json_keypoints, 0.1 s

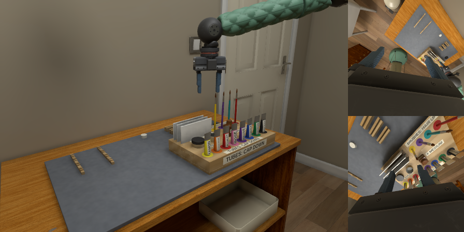R 593 -502 234, 1 1 -100, -84 -54 -1, 59. L 840 -37 625, 0 0 -100, 0 -100 0, 110. Camera 327 302 403, 44 -84 -31, -89 -45 -3
{"right": {"points": [592.6, -502.7, 353.6, 626.6, -480.6, 233.9, 559.9, -523.5, 233.3]}, "left": {"points": [840.5, -36.9, 744.5, 840.3, -101.7, 624.4, 840.3, 28.3, 624.7]}}

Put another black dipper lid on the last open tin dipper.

{"right": {"points": [597.0, -561.0, 359.4, 631.0, -539.3, 239.6, 564.3, -582.2, 239.2]}, "left": {"points": [840.5, -36.5, 744.6, 840.3, -101.3, 624.5, 840.3, 28.7, 624.7]}}
